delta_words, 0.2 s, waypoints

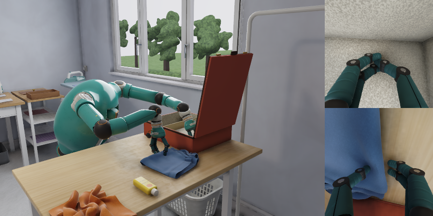R -16 603 1375, 13 99 -11, -75 16 64, 39, tips 0 -28 145, 12 27 146, -12 28 146. L 207 604 1506, 37 83 -42, -76 1 -65, 0, tips 0 -2 141, 12 -3 144, -12 10 136. Base. Camera 624, 0 25 97, 100 1 0

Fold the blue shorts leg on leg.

R right 2 down 4 near 1 tipaway 0 close 28t500510500i500490500m500489500 L left 3 down 28 away 4 tipaway 2 tipleft 1 open 1t500482488i500515492m500504500 B500500499
